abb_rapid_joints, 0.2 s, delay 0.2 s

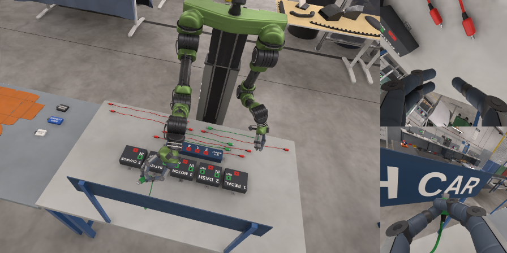R joints -9 56 71 -2 -67 82, 912 -182 417, 79 -54 -29, -39 -81 44, 0, tips 0 -10 143, 12 -7 140, -12 14 147. L joints 13 -21 141 -27 -105 -44, 403 343 96, 68 15 -72, -66 56 -51, 25, tips 0 22 146, 12 -20 146, -12 -20 146. Torso joints 637. Base. Camera 1256 4 1203, -63 -8 -78, -23 97 8
T_ROB_R: MoveAbsJ [-9.2,55.9,71.2,-2.0,-67.3,81.6], vmax, fine, tool0;
T_ROB_R: g_MoveTo 0.0;
T_ROB_R: Set_thumb [0.0,-10.1,142.9];
T_ROB_R: Set_index [11.5,-6.7,139.9];
T_ROB_R: Set_middle [-11.5,14.2,147.0];
T_ROB_L: MoveAbsJ [13.0,-21.0,141.0,-26.9,-104.9,-44.0], vmax, fine, tool0;
T_ROB_L: g_MoveTo 25.0;
T_ROB_L: Set_thumb [0.0,21.9,145.5];
T_ROB_L: Set_index [11.5,-20.3,146.2];
T_ROB_L: Set_middle [-11.5,-20.3,146.2];
Set_torso [637.4];
Set_base [0.0,0.0,0.0];

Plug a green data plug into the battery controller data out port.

T_ROB_R: MoveAbsJ [-9.2,55.9,71.4,-1.9,-67.5,81.5], vmax, fine, tool0;
T_ROB_R: Set_thumb [0.0,16.3,127.9];
T_ROB_R: Set_index [11.5,-18.8,131.4];
T_ROB_R: Set_middle [-11.5,-24.6,121.6];
T_ROB_L: MoveAbsJ [13.0,-21.1,141.1,-26.9,-104.9,-43.9], vmax, fine, tool0;
T_ROB_L: g_MoveTo 25.5;
T_ROB_L: Set_thumb [0.0,22.3,145.0];
T_ROB_L: Set_index [11.5,-20.6,146.3];
T_ROB_L: Set_middle [-11.5,-20.6,146.3];
Set_base [11.4,2.3,0.8];
